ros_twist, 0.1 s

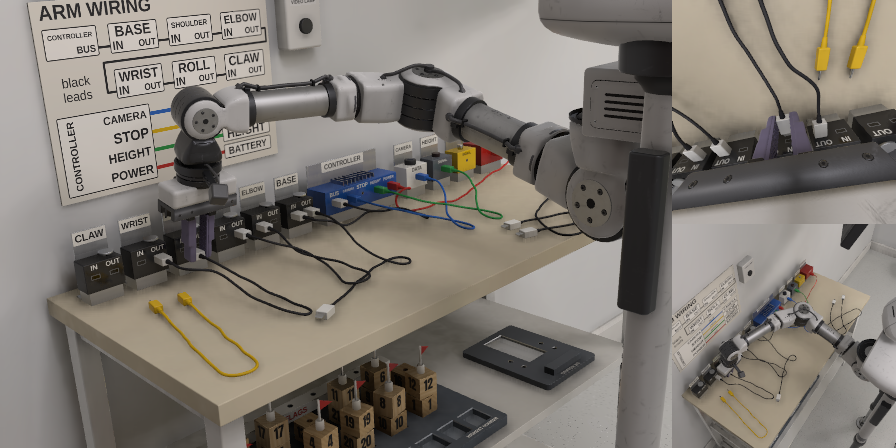R 763 319 51, 20 0 -98, 0 100 0, 17. Base. Camera -255 920 460, 72 -63 -31, -67 -74 -6

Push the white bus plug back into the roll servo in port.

twist: {linear: {x: 0.022, y: 0.001, z: 0.006}, angular: {x: 0.00, y: 0.00, z: 0.00}}
gripper: {position: 0.000}
cmd_vel: {linear: {x: 0.000, y: 0.000}, angular: {z: 0.00}}
